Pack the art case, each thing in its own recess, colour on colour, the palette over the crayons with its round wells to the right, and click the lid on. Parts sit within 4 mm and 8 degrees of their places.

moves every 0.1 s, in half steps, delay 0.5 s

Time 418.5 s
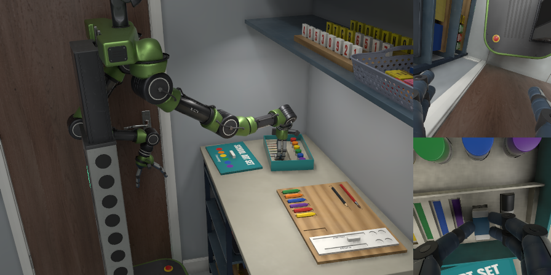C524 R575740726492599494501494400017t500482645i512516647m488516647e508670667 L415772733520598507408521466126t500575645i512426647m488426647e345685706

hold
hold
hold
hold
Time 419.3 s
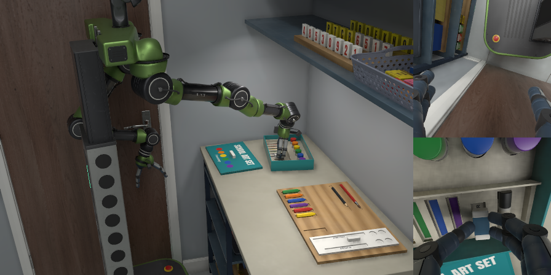C524 R575739726484598488502488401017t500482645i512516647m488516647e518645674 L415772733520598507408521466126t500575645i512426647m488426647e345685706

R495504495511500486500
R490502490515500479500
R488502489517500477500
R491500492517500479500
hold
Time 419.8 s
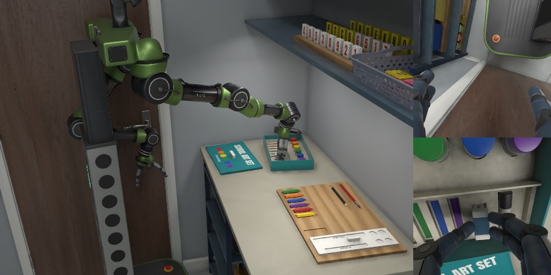C524 R576739727485598488502488401017t500482645i512516647m488516647e518646673 L415772733520598507408521466126t500575645i512426647m488426647e345685706

R496498497508500491500
hold
hold
hold
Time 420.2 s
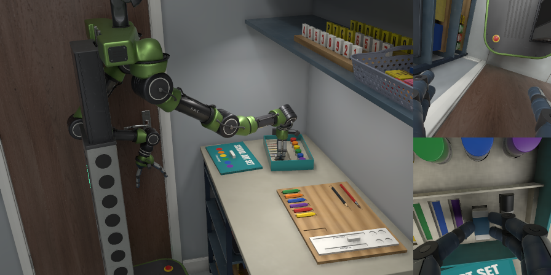C524 R575740726495600495501495400017t500482645i512516647m488516647e507671666 L415772733520598507408521466126t500575645i512426647m488426647e345685706

hold
hold
R500498500497500504500
R502496500492500507500t500509497i500490496
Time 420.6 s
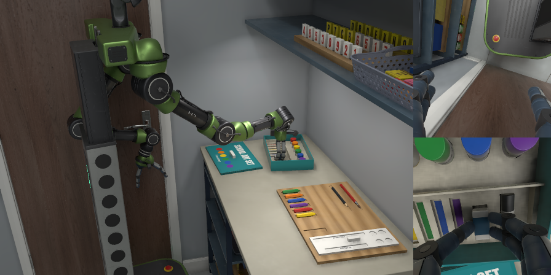C524 R575740726499600500501500400017t500482645i512516647m488516647e502678663 L415772733520598507408521466126t500575645i512426647m488426647e345685706

R504494503489500514500
R502494502484500517500
R502492502484500519500
R502494502484500517500
R500492500487500516500
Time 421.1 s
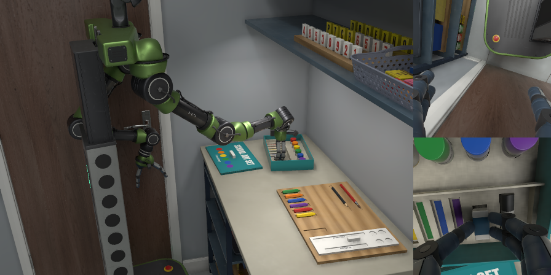C524 R575740726499600499501499400017t500482645i512516647m488516647e502678663 L415772733520598507408521466126t500575645i512426647m488426647e345685706

hold
hold
R493496496
R495498497e507488504
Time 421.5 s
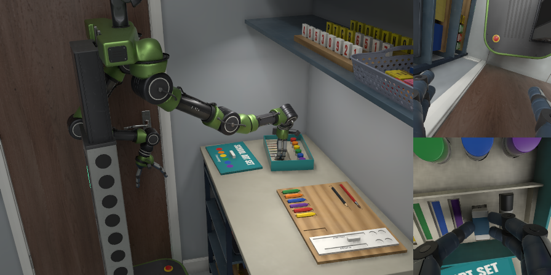C524 R575740726490599492501492400017t500482645i512516646m488516646e508669667 L415772733520598507408521466126t500575645i512426647m488426647e345685706

hold
hold
R496498497
hold
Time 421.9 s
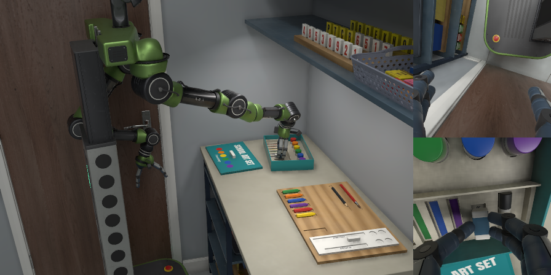C524 R576739726485598487502487401017t500482645i512516646m488516646e515653672 L415772734520598507408521466126t500575645i512426647m488426647e345685706

hold
R496498497500500500500
R498498498500500498500e498512498
R500500500505500495500
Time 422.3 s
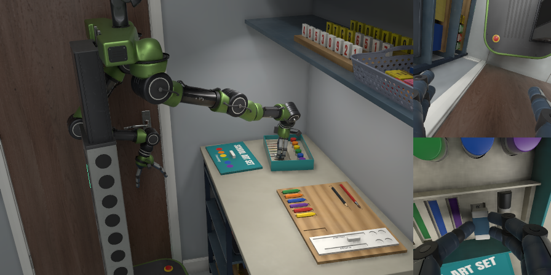C524 R575739726485598487502487401017t500482645i512516646m488516646e516652672 L415772733520598507408521466126t500575645i512426647m488426647e345685706

R496500497510500490500
R493502494516500483500
R489502492519500477500
R489502492517500479500
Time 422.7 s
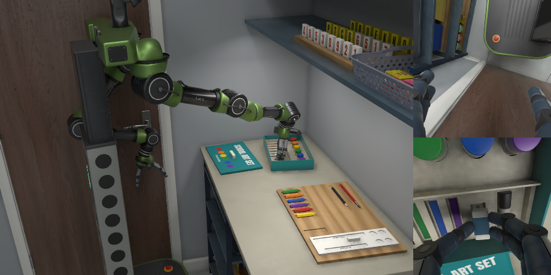C524 R575739726485598487502487401017t500482645i512516646m488516646e516652672 L415772733520598507408521466126t500575645i512426647m488426647e345685706

R493500494514500482500
hold
hold
hold
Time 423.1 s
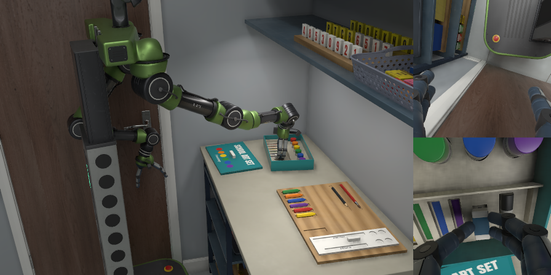C524 R575740726490599492501492400017t500482645i512516646m488516646e511664669 L415772733520598507408521466126t500575645i512426647m488426647e345685706

hold
hold
R498498498497500504500
R500496500494498507500
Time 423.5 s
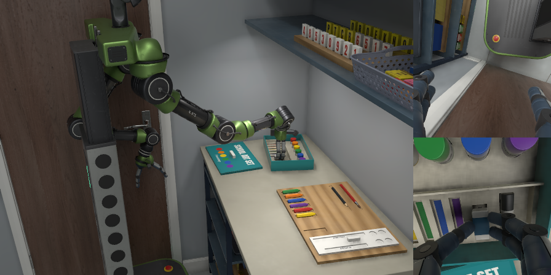C524 R575740726499600499501499400017t500482645i512516646m488516646e503677663 L415772733520598507408521466126t500575645i512426647m488426647e345685706

R502494500489500512500
R504494503486500518500
R504492503484500519500
R502492502486500519500
R498492498488500516500
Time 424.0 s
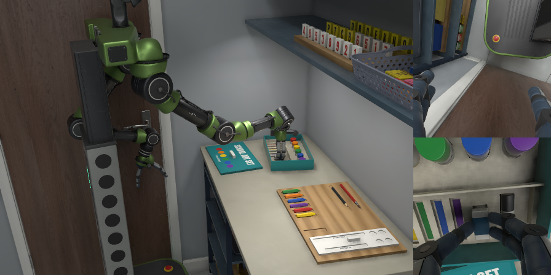C524 R575740726499600499501499400017t500482645i512516646m488516646e503678663 L415772733520598507408521466126t500575645i512426647m488426647e345685706

R495492497492500511500
hold
R495496495
Re509478506
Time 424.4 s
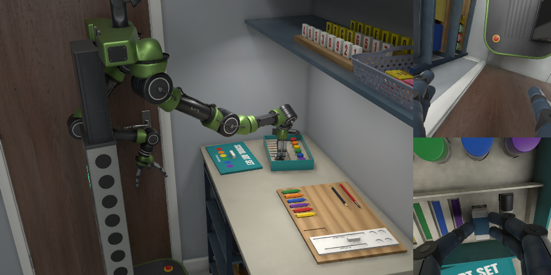C524 R575740726491599492501493400017t500482645i512516646m488516646e508668667 L415772733520598507408521466126t500575645i512426647m488426647e345685706

hold
R496498497
hold
hold
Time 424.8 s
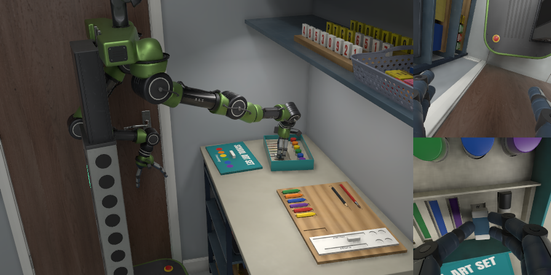C524 R575739726484598487502487401017t500482645i512516646m488516646e515653672 L415772733520598507408521466126t500575645i512426647m488426647e345685706

hold
R500502500503500495500
R498502498508500489500
R495504497514500482500
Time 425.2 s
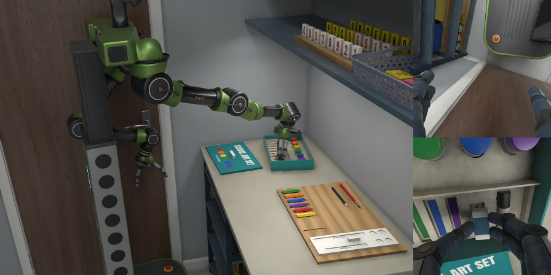C524 R575739726484598487502487401017t500482645i512516646m488516646e516651672 L415772733520598507408521466126t500575645i512426647m488426647e345685706

R491504494519500479500
R491502494519500479500
R493500494516500483500
hold
R498500498506500493500
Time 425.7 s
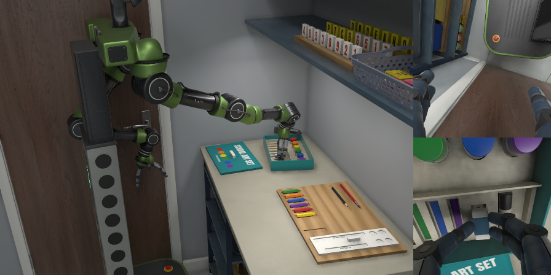C524 R576739726487598489502489401017t500482645i512516646m488516646e514657671 L415772733520598507408521466126t500575645i512426647m488426647e345685706

hold
hold
hold
hold
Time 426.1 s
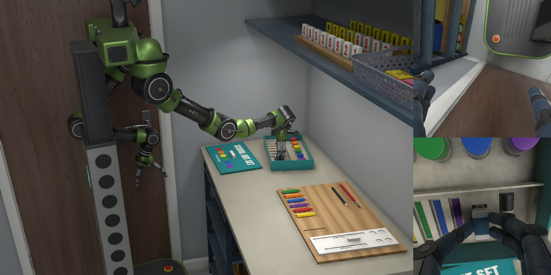C524 R575740726497600498501498400017t500482645i512516646m488516646e505675664 L415772733520598507408521466126t500575645i512426647m488426647e345685706

R496496499496500497500
R496496499493502492500
R496494501488502487500
R495492503485500483500
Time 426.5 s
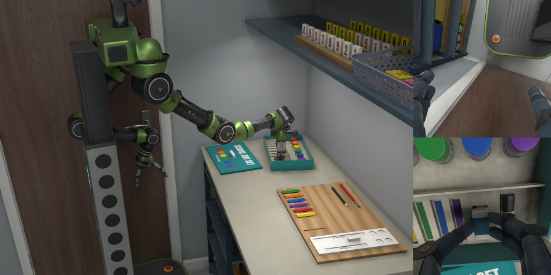C524 R575740726499600499501499400017t500482645i512516646m488516646e503678663 L415772733520598507408521466126t500575645i512426647m488426647e345685706

R495490503484500478500
R495492503484500478500
R496494501486500481500
R496494501489500485500
R498502500
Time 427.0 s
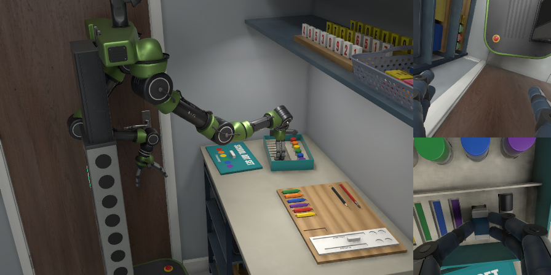C524 R575740726502600495501495400017t500482645i512516646m488516646e501679663 L415772733520598507408521466126t500575645i512426647m488426647e345685706

R498510500
R498514500
R498514500
R495510503
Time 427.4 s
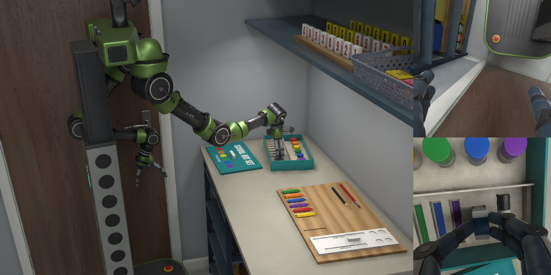C524 R575739726513598487500487401017t500482645i512516646m488516646e498681665 L415772733520598507408521466126t500575645i512426647m488426647e345685706

R493506505502500498500
R492504500513500499500
R493504494524498501500
R498504491527498510500
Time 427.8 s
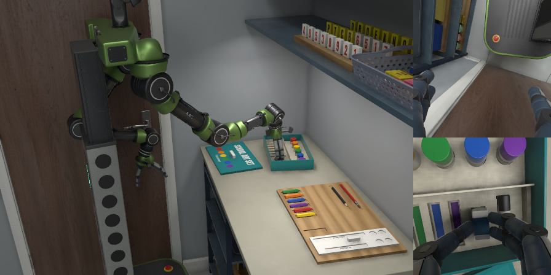C524 R575740726516598485499485401017t500482645i512516646m488516646e496682666 L415772733520598507408521466126t500575645i512426647m488426647e345685706

R502506492520500521500
R505506495513500527500
R507506497506500530500
R505502497503500523500
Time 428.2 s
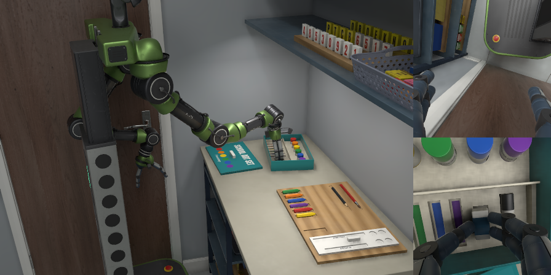C524 R574742727516598488499487401017t500482645i512516646m488516647e496682665 L415772734520598507408521466126t500575645i512426647m488426647e345685706

R500500498501500515500
R498498498
hold
hold
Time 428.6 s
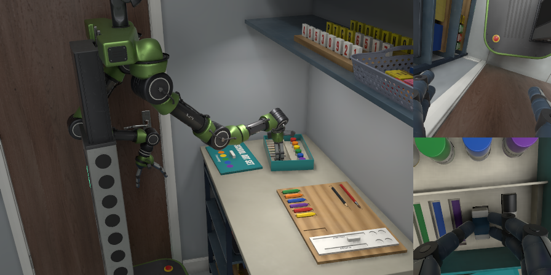C524 R574743726507600498500498400017t500482645i512516646m488516646e497683662 L415772733520598507408521466126t500575645i512426647m488426647e345685706

hold
Rt500507498i500493498m500494498
Rt500503499i500498499m500498499
Rt500499500i500501500m500501500
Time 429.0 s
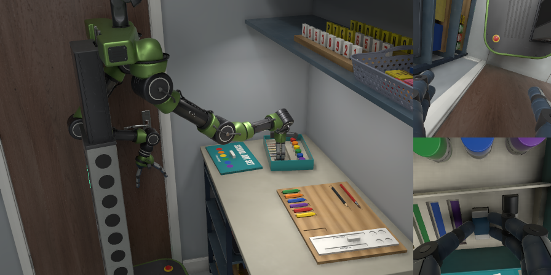C524 R575743726499600499501499400017t500482645i512516646m488516646e503678663 L415772733520598507408521466126t500575645i512426647m488426647e345685706

Rt500498500i500502500m500502500
Rt500498500i500502500m500502500
Rt500498500
R498496500m500501500
R498482500
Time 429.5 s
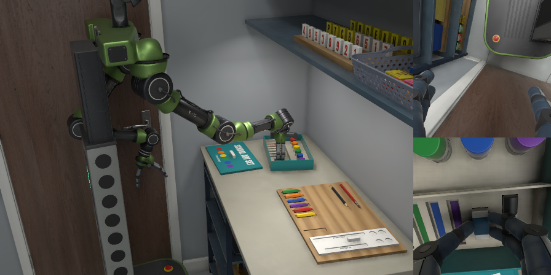C524 R575743726498600499501499400018t500481645i512516646m488516647e503677663 L415772733520598507408521466126t500575645i512426647m488426647e345685706

R498462498i500501500m500502500
R499434494t500501500i500502500
R499412485t500501500m500502500
R502412464t500500501
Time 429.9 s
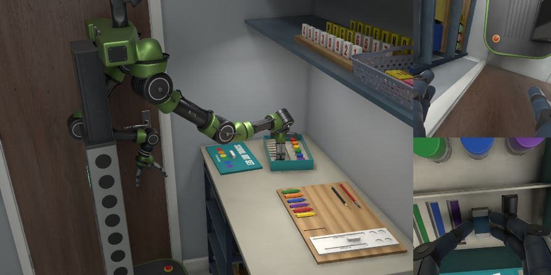C524 R575743726499600499501499400023t500479645i512519646m488518647e503677663 L415772733520598507408521466126t500575645i512426647m488426647e345685706

R502426443500500498500t500499500
R503452435
R502474441
R502488462
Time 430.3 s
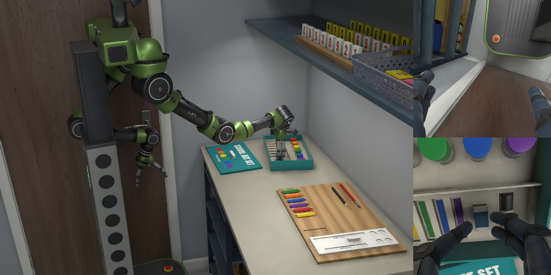C524 R575737726499600499501499400024t500478645i512520646m488520647e502678663 L415772733520598507408521466126t500575645i512426647m488426647e345685706

hold
R500498492
hold
R498498498
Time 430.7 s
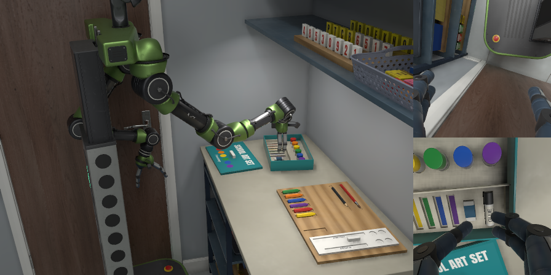C524 R575727718500600499501499400026t500478645i512521647m488521647e501681659 L415772733520598507408521466126t500575645i512426647m488426647e345685706

hold
Ri500501500
Rt500493503i500508502m500508502
Rt500477505i500524504m500525504
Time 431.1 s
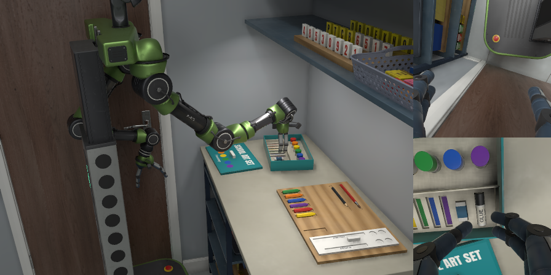C524 R575726715499600499501499400026t500478645i512521647m488521647e501683657 L415772733520598507408521466126t500575645i512426647m488426647e345685706

Rt500458503i500540503m500540503
Rt500457498i500541499m500541499
Ri500530496m500530496
Rt500484496i500518496m500518496
Rt500493498
hold
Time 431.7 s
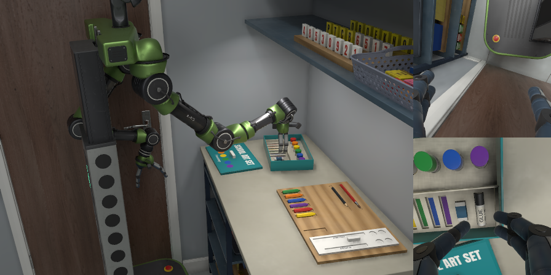C524 R575726715499600499501499400041t500470648i512528649m488529649e501683657 L415772733520598507408521466126t500575645i512426647m488426647e345685706

R499498496t500503499i500497499m500497499
R499490484t500512500i500488500m500488500
R502484464
R503480429500498500500t500511500i500489500m500490500
